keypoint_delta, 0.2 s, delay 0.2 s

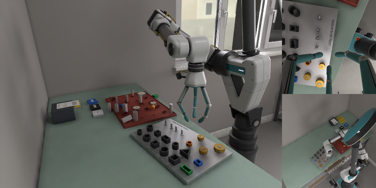R 202 378 708, 0 100 -1, 98 0 19, 42, tips 0 -27 199, 23 14 199, -23 14 199. Base. Camera 1301, -2 34 94, 100 5 0

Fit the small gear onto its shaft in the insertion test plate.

R444501626519500474482500527t500500500i500500500m500500500 B500500500
